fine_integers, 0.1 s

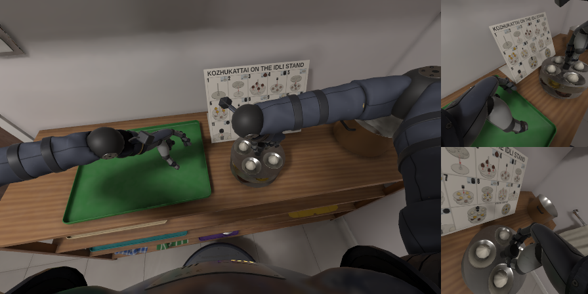R 451 -157 164, 0 0 -100, 57 -82 0, 27, tips 16 25 124, 24 67 125, 6 67 125, -10 42 56, -22 42 51. L 441 103 152, -15 -48 -86, -95 31 0, 76, tips 15 -1 124, 24 -92 125, 6 -92 125, -10 -40 66, -21 -39 60. Base. Head -3 55. Camera 122 -5 637, 57 -3 -82, -6 -100 0
45100,-15724,16372,29967,9429,-6,2689,1569,2532,12420,2391,6741,12542,627,6700,12499,-1002,4244,5597,-2210,4206,5053,44114,10316,15179,15800,-21694,4283,7607,1495,-94,12448,2406,-9198,12520,642,-9202,12542,-988,-4046,6582,-2112,-3921,5976,0,0,0,-602,9600

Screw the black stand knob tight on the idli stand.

45110,-15718,16459,29620,10469,-9,1375,1469,2532,12420,2391,6841,12542,627,6800,12499,-1002,4144,5597,-2176,4208,5040,44092,10354,15151,15796,-21689,4288,7619,1503,-85,12446,2411,-9202,12517,638,-9220,12543,-993,-4037,6581,-2083,-3926,5981,9,11,-2,-609,9596
